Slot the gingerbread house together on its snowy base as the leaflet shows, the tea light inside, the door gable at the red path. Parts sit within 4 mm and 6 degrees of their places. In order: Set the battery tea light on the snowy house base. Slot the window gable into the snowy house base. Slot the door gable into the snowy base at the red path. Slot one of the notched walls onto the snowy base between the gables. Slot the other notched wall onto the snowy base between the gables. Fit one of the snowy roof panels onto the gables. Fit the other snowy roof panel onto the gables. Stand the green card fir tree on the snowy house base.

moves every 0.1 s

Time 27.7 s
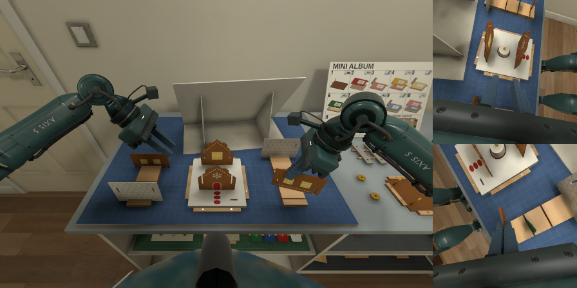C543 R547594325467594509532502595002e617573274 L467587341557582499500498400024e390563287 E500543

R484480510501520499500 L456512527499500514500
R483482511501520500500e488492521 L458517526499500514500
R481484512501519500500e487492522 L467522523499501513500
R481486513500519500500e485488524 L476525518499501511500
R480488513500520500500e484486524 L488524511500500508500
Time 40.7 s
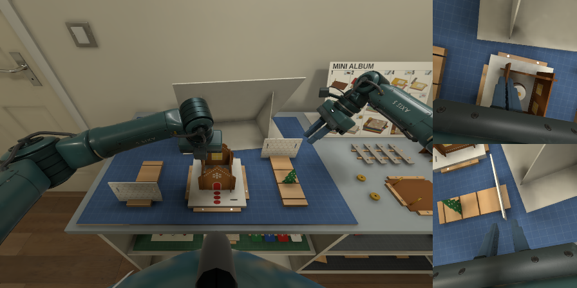C543 R579600367453589501501499600024e611556291 L490603349499594535600501500002e420562307 E500543

L500506500
L500506500
L500506500
L500506500
L500504501
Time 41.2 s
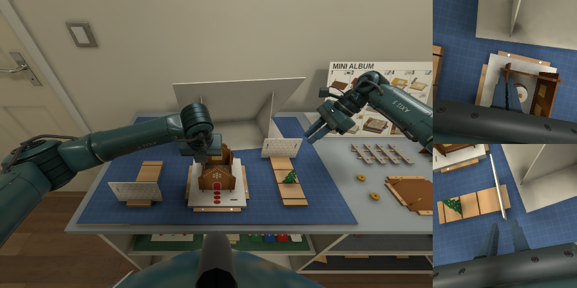C543 R579600367453589501501499600024e611556291 L490606349499594535600501500002e420564307 E500543

L500502500
L500501500
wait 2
R498507500500499499500 L500501500500500500512
R496514499500499498500 L499500500
R493519499
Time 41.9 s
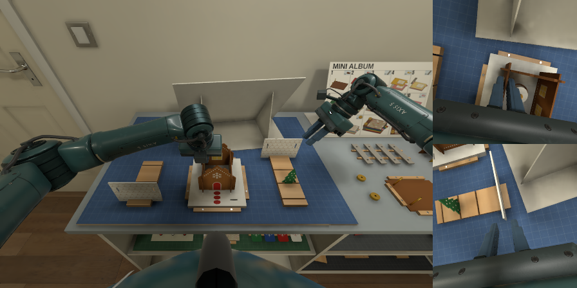C543 R579603367455589501500499600024e610557291 L490607349499594535600501500012e420564306 E500543

R492519499500500499500
R493516500
R494512500500500499476 L501498500
R497507500 L501494498
L501489496
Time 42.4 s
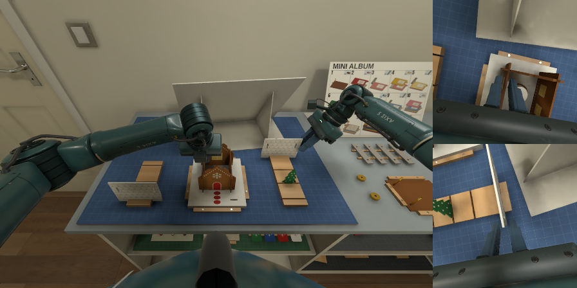C543 R575610367456590500500499600014e609560291 L490606349499594535600501500014e420564307 E500543

L500484494
R500500500 L499481493
L499483494
L500488496
L500494498
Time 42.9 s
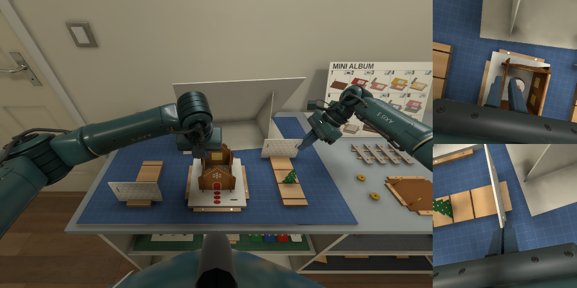C543 R576610367456590501500499600002e609560291 L490598346499593536600500500014e419561307 E500543

hold
hold
L500500500
R500498500 L500499500500501500510
R499489500500501501500 L497494499500504500500
R497478500499503501500 L493488498500507499500
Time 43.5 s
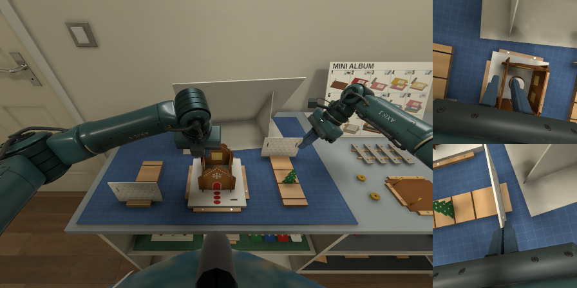C543 R575608366455589501501500600002e609559291 L489595345501594535600500497024e419560307 E500543

R490469498497507503500 L486483496501512499500
R481465497495512505500 L481480495501516499500
R473464495493515507500 L476479494501518498500
R468465494493517507500e506491497 L473481493501518498500
R465469492493517507500 L470485493501519498500
